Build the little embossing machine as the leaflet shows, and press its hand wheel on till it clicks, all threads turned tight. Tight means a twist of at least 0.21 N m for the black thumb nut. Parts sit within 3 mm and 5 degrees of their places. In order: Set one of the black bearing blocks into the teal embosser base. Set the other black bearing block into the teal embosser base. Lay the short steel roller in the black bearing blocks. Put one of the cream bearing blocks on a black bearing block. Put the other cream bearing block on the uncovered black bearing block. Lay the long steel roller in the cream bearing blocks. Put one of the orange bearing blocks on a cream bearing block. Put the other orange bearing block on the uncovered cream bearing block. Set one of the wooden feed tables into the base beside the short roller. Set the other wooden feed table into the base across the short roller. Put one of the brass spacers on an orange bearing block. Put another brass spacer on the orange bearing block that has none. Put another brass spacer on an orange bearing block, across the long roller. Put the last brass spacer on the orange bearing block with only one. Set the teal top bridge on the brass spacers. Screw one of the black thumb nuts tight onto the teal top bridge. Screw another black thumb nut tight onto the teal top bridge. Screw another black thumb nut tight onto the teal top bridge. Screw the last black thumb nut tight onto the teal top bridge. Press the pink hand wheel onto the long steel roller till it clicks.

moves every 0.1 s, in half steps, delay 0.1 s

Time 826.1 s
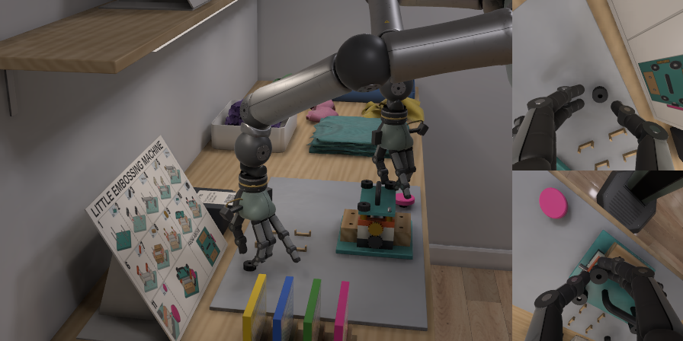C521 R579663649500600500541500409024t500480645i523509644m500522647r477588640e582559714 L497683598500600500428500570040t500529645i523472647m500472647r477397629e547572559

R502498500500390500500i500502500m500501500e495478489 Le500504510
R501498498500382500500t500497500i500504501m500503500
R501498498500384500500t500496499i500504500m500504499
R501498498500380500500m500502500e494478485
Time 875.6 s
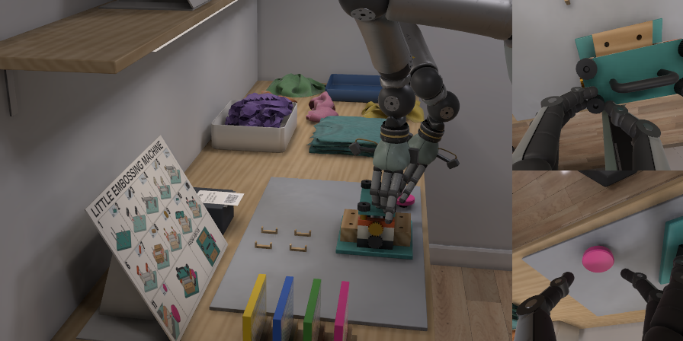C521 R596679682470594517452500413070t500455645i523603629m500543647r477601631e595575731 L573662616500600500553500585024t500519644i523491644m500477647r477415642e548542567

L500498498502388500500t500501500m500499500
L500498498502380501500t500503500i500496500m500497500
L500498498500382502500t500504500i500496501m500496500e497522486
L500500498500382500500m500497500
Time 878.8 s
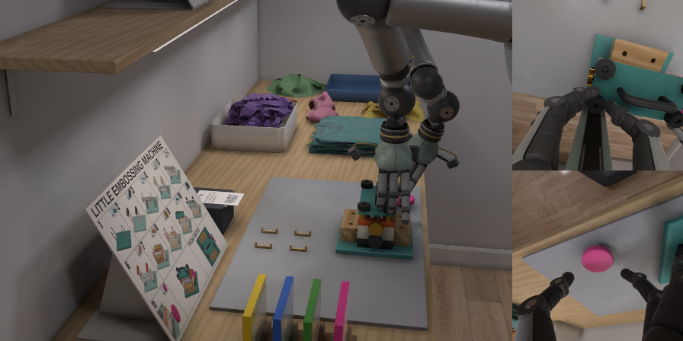C521 R596679682470594517452500413070t500455645i523603629m500543647r477601631e595575731 L572663616500600500517500599023t500519644i523493644m500478647r477418643e547544565

L504498499500520500500t500501500
L504498501500430500500i500499500e496510493
L505498503502388500500t500502500i500498500m500499500
L505498503502382500500t500504500i500496500m500498500
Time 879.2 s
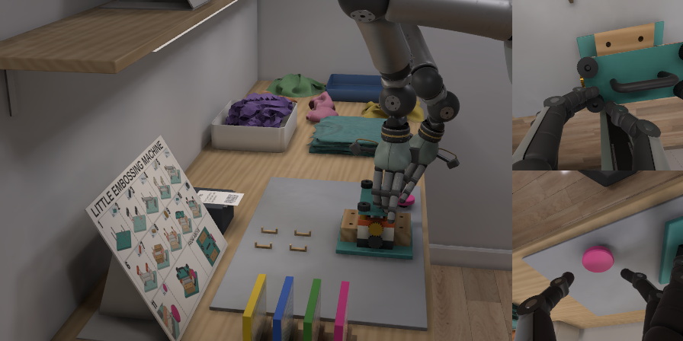C521 R596679682470594517452500413070t500455645i523603629m500543647r477601631e595575731 L573662616500600499532500595026t500519645i523493644m500476647r477417643e548543566

L502498501500382500500t500506500i500490501m500495499r500493496e497524486
L502498501500380500500i500483502r500488493
L500498502500380502500i500480503m500498500r500487491e498522490
L496502501500378500500t500506501i500482502m500501500r500489491
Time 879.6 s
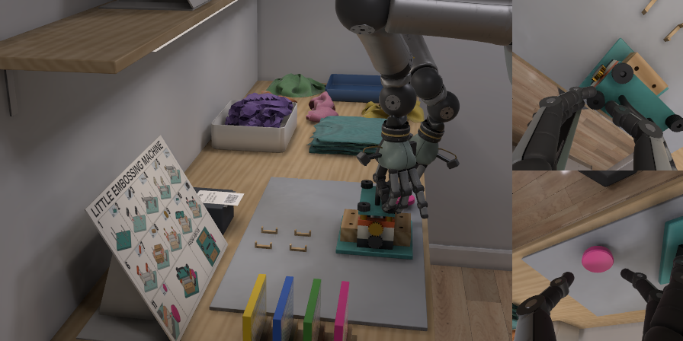C521 R596679682470594517452500413070t500455645i523603629m500543647r477601631e595575731 L573662616501600500458500591031t500521644i523489644m500473647r477413641e547548563

L492502502502378500500t500506501i500494501m500503500r500495496
L493500497500382500500t500501501i500502500m500502500r500493494e499518486
L497498497500382500500t500496500i500508500m500505500
L497498495500382500500i500511500m500507500
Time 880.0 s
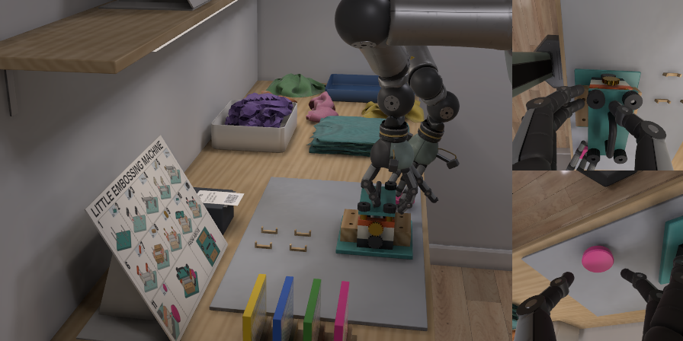C521 R596679682470594517451500413070t500455645i523603629m500543647r477601631e595575731 L572662617500600500401500512036t500526645i523472646m500473647r477402633e546553560

L499500494502382500500t500495500i500505500e500520484
L499500494502390501500t500495500i500505500m500506500
L499500496500432502500t500496500i500503500m500505500
L501500498500474500500t500499499i500502499m500502499
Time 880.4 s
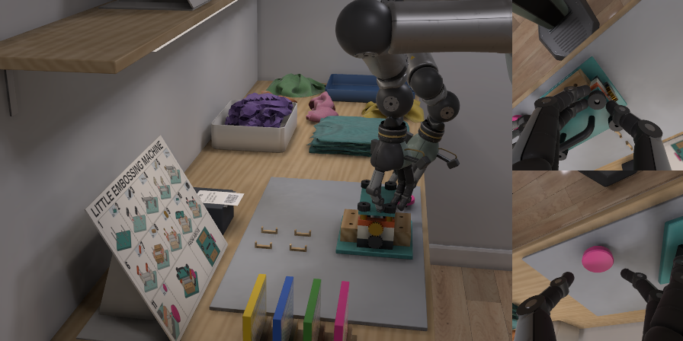C521 R596679682470594517452500413070t500455645i523603629m500543647r477601631e595575731 L571662616500600501427500431025t500521645i523481647m500479647r477400631e546557557

Lt500496498i500504499m500506498r500500499
Lt500491497i500506498m500508497r500503503
Lt500487495i500509497m500511496r500506504
Lt500479491i500514494m500518493r500505504
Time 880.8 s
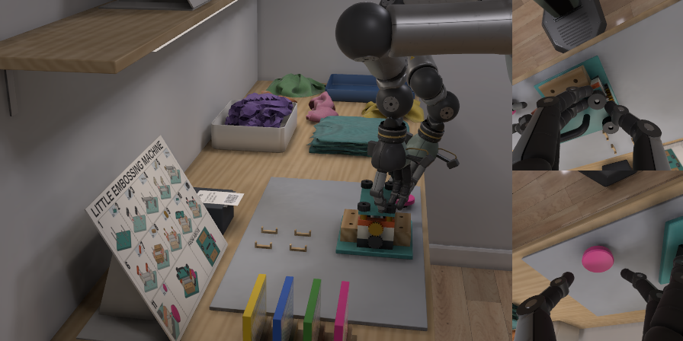C521 R596679682470594517451500413070t500455645i523603629m500543647r477601631e595575731 L571663616500600501436500423022t500519644i523485646m500480647r477402633e546558556

Lt500476488i500517493m500522491r500506504
L503498497t500474487i500518492m500524490r500507504
L503498497500506500500r500506504
L504498499498538500500r500507504
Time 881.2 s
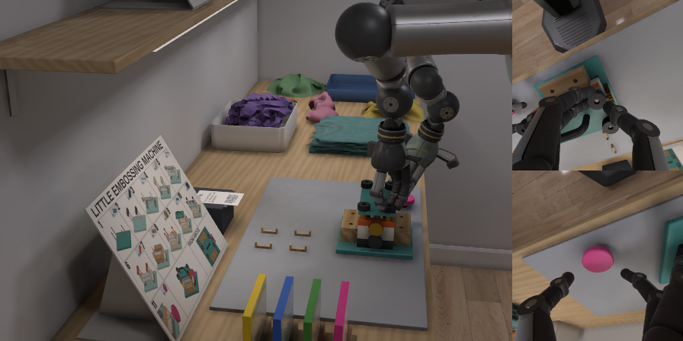C521 R596679682470594517451500413070t500455645i523603629m500543647r477601631e595575731 L571663616500600501435500424018t500517644i523488645m500481646r477409638e546558556

L506498501498570500500r500507504
L506498501500582500500e499484513
L506498501500586500500r500505503
L506498501498584500500
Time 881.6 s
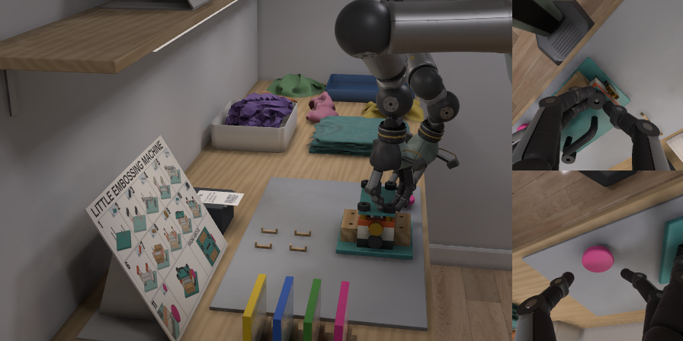C521 R596679682470594517452500413070t500455645i523603629m500543647r477601631e595575731 L571663617500600501410500457018t500517644i523488645m500481646r477417643e546556558

L506498499498578500500
L506498499500572500500
L505498497500568500500e501486506
L505498497500564500500t500478489i500515493m500522491
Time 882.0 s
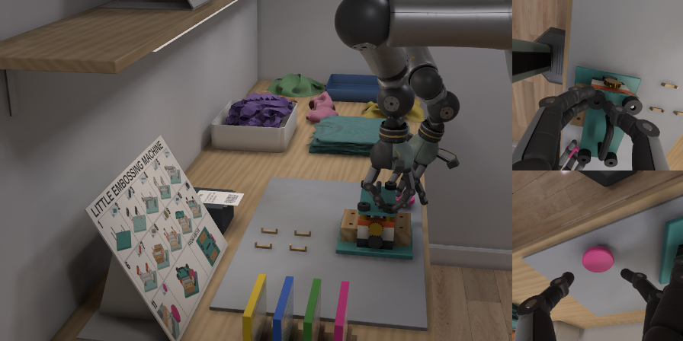C521 R596679682470594517452500413070t500455645i523603629m500543647r477601631e595575731 L572663617501600500401500514018t500517644i523487645m500481646r477420645e546554560

L505498497500560502500t500483493i500511496m500517494
L503498497500554502500t500480491i500513495m500520493
L503498497500552500500t500478490i500515494m500522492e499484506
L503498497500550500500t500483493i500511496m500518494
